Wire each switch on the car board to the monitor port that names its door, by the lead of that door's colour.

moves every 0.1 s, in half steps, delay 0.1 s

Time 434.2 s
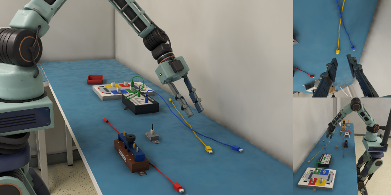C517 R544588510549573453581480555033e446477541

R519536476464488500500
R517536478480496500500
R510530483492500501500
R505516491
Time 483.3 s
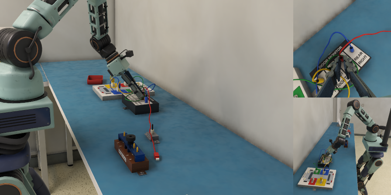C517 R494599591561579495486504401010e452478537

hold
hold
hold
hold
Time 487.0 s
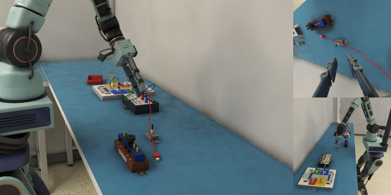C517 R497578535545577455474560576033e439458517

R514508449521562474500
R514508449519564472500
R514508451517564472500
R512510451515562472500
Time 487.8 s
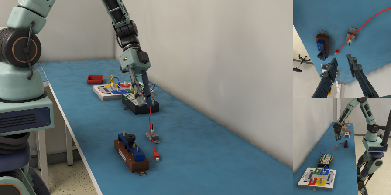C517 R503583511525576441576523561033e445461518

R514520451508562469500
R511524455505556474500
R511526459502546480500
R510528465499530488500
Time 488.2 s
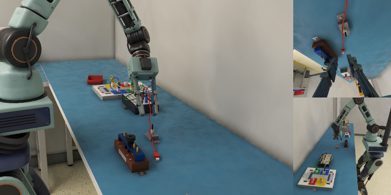C517 R506587502515576437596504527033e450464520

R507528475496516498500
R504516484
hold
R498500500
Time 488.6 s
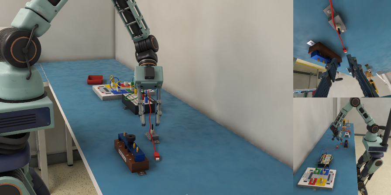C517 R508593496507575434599500511033e456469522

hold
hold
hold
R506506483
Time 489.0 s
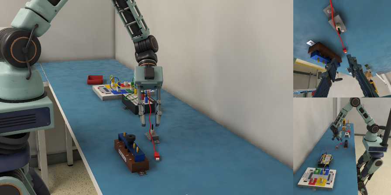C517 R507593496508575434599500511033e456469522

R512516465500498500500
R514532451500496500500
R514544447500494500500
R516556452500494498500
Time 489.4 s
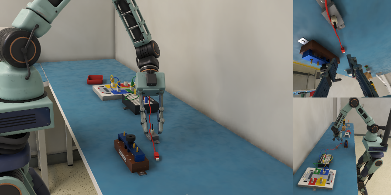C517 R510598488509574434599500513033e459471521

R513560459
R507548473
R504532484
R501520492
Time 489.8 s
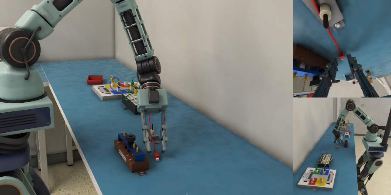C517 R513609480511574434599499515033e466478523

R500512496
hold
R500502500
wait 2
R500502500502500500467
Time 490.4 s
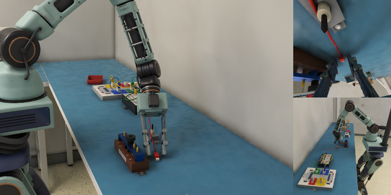C517 R513611479511574434599499515033e467480524

hold
hold
hold
hold
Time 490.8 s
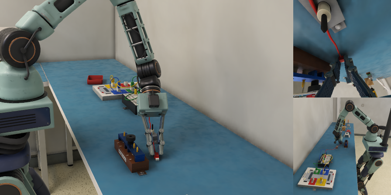C517 R513612479511575435599499515014e467480524

hold
R500492500
R500480502
R499462508
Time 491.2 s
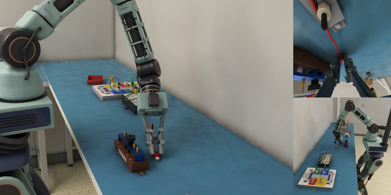C517 R513610479511575435599499515013e467480524

R498444518
R498448518
R499476508
hold
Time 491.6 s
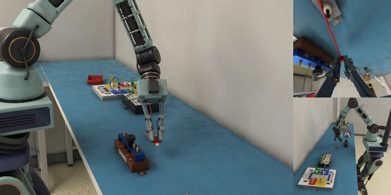C517 R512600482511575435599499515013e461472520

hold
R500500500
R500496504
R499480522502498500500
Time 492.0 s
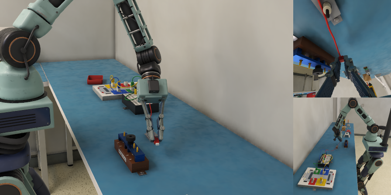C517 R512600482511575435599499515013e461472520

R498458546506498499500
R495442574512496497500
R491436596521496496500
R487436605525496497500
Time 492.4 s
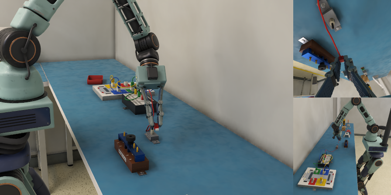C517 R511590495514579441598496518013e455466517

R483442607525494497500
R481448610525494495500
R481452610527494493500
R478458612529492493500
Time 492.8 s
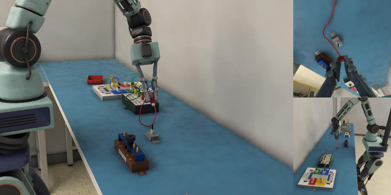C517 R506576522520589460597487521013e440455510

R476462614531492494500
R474468614533492494500
R474472614535490492500
R472476613537490490500
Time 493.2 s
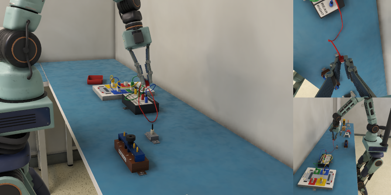C517 R501568547527595484594477523013e432452506

R470480613539490491500
R470486615541490491500
R470490617543490491500
R468498617543488491500
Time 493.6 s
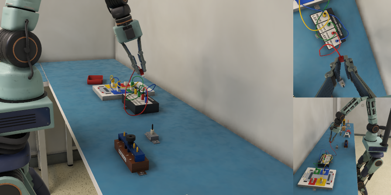C517 R493565572534593516591463521013e428450504

R470502617543488493500
R470508617545488497500
R472512615542488503500
R472518615537488509500
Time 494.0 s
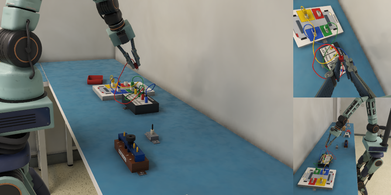C517 R487566595534584543588456516013e428451507

R476524616533486514500
R478530616528482521500
R480534616523480529500
R485534611516480532500
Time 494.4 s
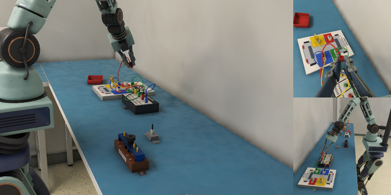C517 R481571621517575563592464518013e445458513

R487536605512480534500e661636499
R490540600512478536500e651664504
R497546590510478535500
R492554584508480531500
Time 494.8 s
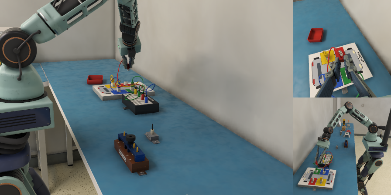C517 R478579643488571569594486530013e477486516

R489562573507484523500e548668540
R489562557504490515500e522638537
R493556537e505594529
R493542521e498552516
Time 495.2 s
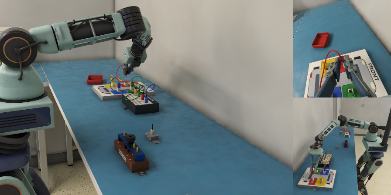C517 R476591658470566569592500540013e488520524

R495520507
hold
hold
R502508500
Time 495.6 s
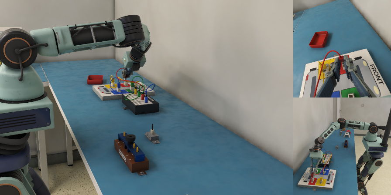C517 R475594660470566570592499540013e488527527

R502514500
R500514500
R500508500
R500508500
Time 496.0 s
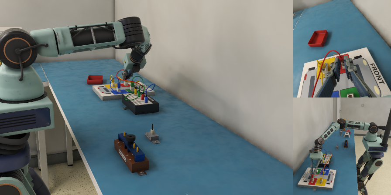C517 R475597660470566569592499540013e488528527

R500512500
R500516500
R500522500
R500530500
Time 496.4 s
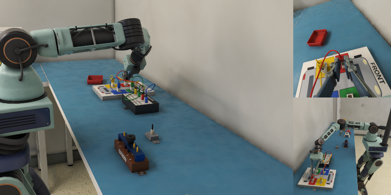C517 R475598660470565570592499540013e488529527

R500536500
R500532500
hold
hold
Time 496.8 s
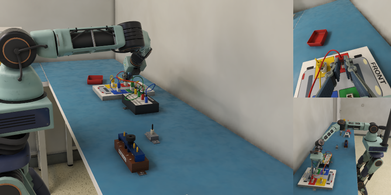C517 R475599660470564571592499540013e488532526

R498536502
R498540502
R500542502
R500540502
R500528502
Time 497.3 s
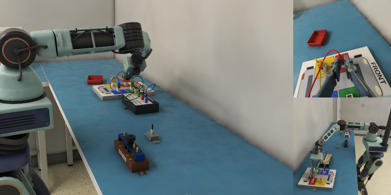C517 R476600660470563571592499540013e488532526

R500514500
R500504500
R500498500
hold
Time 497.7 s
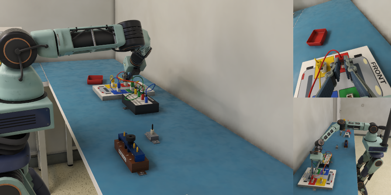C517 R475600660470565570592499540013e488531527

hold
R500498500500500500514
hold
hold
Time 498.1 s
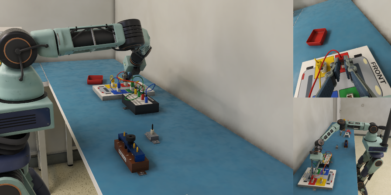C517 R475599660470566569592499540020e488530527

hold
hold
hold
R503494494
R506484483
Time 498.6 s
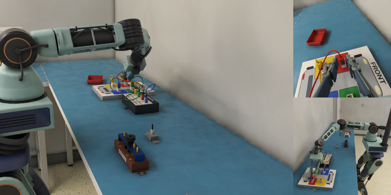C517 R475599660470566569592499540027e488530527

R514468469
R517454458
R522438450
R522424448
